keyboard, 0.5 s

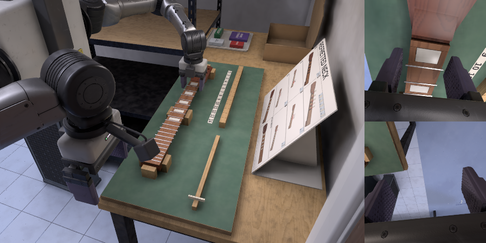R -139 364 325, 0 100 0, -29 0 -96, 94. L 34 568 944, 0 100 0, 95 0 -31, 59. Base. Camera 638, -1 62 78, 100 1 0

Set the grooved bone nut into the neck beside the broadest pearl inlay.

L> a1 r20 s65 x6
